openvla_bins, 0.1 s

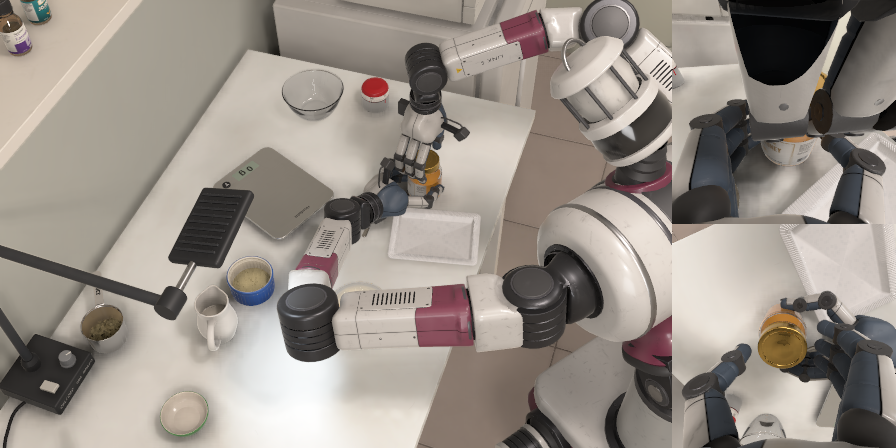R 178 -133 1738, 7 63 78, -56 67 -49, 74, tips 0 -48 145, 23 45 147, 0 44 146, -23 44 147. L 174 -94 1786, 69 -39 61, 71 52 -48, 61, tips 0 46 144, 23 -32 147, 0 -32 147, -23 -33 147. Camera 1379, -7 -63 -77

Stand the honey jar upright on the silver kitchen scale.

128 126 125 128 128 128 146 128 128 128 128 128 128 128 128 128 128 128 128 128 128 128 128 128 128 93 128 128 128 128 128 128 128 128 128 128 128 128
